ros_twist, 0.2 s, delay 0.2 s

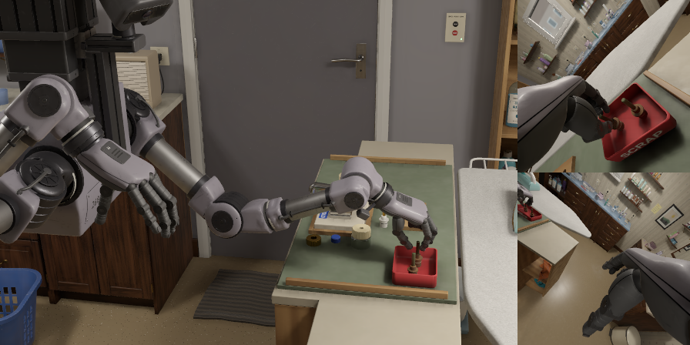R 305 -370 416, 0 0 -100, 100 0 0, 96, tips 15 -12 123, 26 105 124, 5 106 125, -16 106 122, -40 102 103. L 732 231 76, 17 18 -97, -99 3 -17, 17, tips 15 -33 123, 22 -63 125, 5 -67 126, -12 -42 59, -27 -39 54. Base. Camera 728 -1313 927, -21 89 -40, 98 21 -4

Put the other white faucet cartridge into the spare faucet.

right_twist: {linear: {x: 0.000, y: 0.000, z: 0.000}, angular: {x: 0.00, y: 0.00, z: 0.00}}
right_gripper: {position: 0.096}
right_thumb: {thumb_x: 0.000, thumb_y: 0.000, thumb_z: 0.000}
right_index: {index_x: 0.000, index_y: 0.000, index_z: 0.000}
right_middle: {middle_x: 0.000, middle_y: 0.000, middle_z: 0.000}
right_ring: {ring_x: 0.000, ring_y: 0.000, ring_z: 0.000}
right_little: {little_x: 0.000, little_y: 0.000, little_z: 0.000}
left_twist: {linear: {x: -0.075, y: 0.186, z: 0.043}, angular: {x: -0.16, y: 0.11, z: 0.00}}
left_gripper: {position: 0.038}
left_thumb: {thumb_x: 0.000, thumb_y: 0.000, thumb_z: 0.000}
left_index: {index_x: 0.000, index_y: 0.000, index_z: 0.000}
left_middle: {middle_x: 0.000, middle_y: 0.000, middle_z: 0.000}
left_ring: {ring_x: 0.000, ring_y: -0.001, ring_z: 0.007}
left_little: {little_x: -0.003, little_y: -0.001, little_z: 0.006}
cmd_vel: {linear: {x: 0.000, y: 0.000}, angular: {z: 0.00}}
